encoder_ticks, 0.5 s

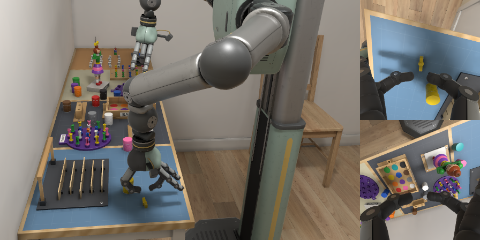R joints 126 46 -117 143 -70 10 109, 372 -191 255, 9 2 -100, 26 97 4, 23, tips 0 -22 128, 23 102 129, 0 19 130, -23 102 130. L joints 93 60 -122 116 -63 -9 -30, 404 321 49, -4 -1 -100, 99 14 -4, 21, tips 0 21 129, 23 -99 133, 0 -18 130, -23 -103 129. Torso joints 786. Base. Camera 479 1218 723, -16 -88 -44, -99 16 5
3485,2571,719,3674,1251,2161,3284,23,0,-22,128,23,102,129,0,19,130,-23,102,130,3102,2734,661,3364,1329,1942,1712,21,0,21,129,23,-99,133,0,-18,130,-23,-103,129,786,0,0,2048

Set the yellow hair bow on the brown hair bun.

3546,2815,626,3642,1128,2191,2646,24,0,-22,129,23,102,130,0,20,130,-23,102,130,3101,2734,661,3362,1329,1942,1711,21,0,21,129,23,-101,131,0,-18,131,-23,-103,129,786,0,0,2048
